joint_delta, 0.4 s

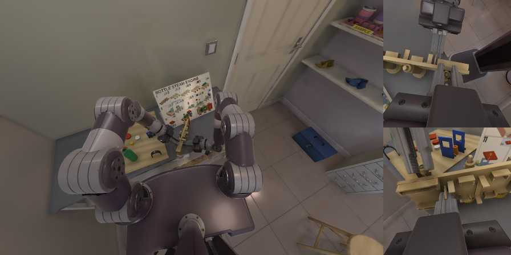R joints 8 65 30 111 -63 -75 -26, 360 -39 65, 40 81 -42, 89 -45 0, 4. L joints -9 20 60 78 52 48 -151, 350 10 127, -27 -55 -79, -90 44 0, 15. Torso joints 796. Base. Camera 10 -14 836, 51 -10 -85, -19 -98 0

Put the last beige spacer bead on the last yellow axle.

R501500500500499498498496 L500514507489508493489485 B500500500
